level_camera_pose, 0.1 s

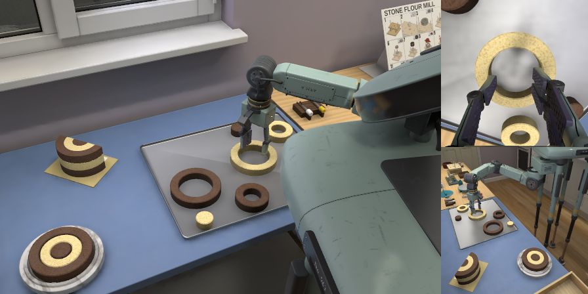R 120 806 1024, 0 100 0, -79 0 62, 54. Base. Camera 872, 1 62 78, 100 -2 0
R530701506500600500421500562054 B500500500

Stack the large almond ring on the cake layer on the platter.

R530707506500600500421500562054
